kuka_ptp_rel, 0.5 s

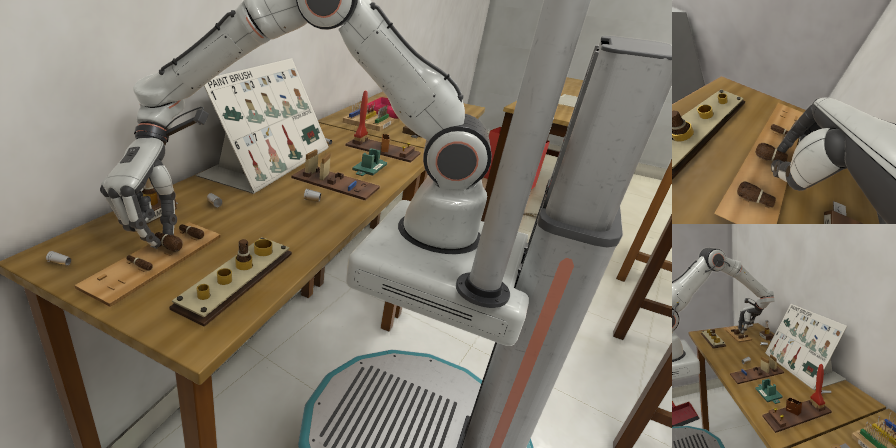R joints -14 41 86 -112 -80 110, 554 285 34, -33 1 -94, 1 100 1, 4, tips 22 47 176, 23 82 178, 9 62 96, -14 57 86, -30 57 77. Torso joints 463. Base. Camera -88 844 535, 36 -79 -49, -89 -45 8

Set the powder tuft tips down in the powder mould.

PTP_REL {A1 2.72, A2 -4.48, A3 7.46, A4 7.39, A5 -4.55, A6 -19.07}
GRIP(0.0)
SET_middle({middle_x 0.2, middle_y 1.3, middle_z -4.7})
SET_ring({ring_x -0.8, ring_y 1.2, ring_z -3.3})
SET_little({little_x -1.0, little_y 1.6, little_z -4.0})
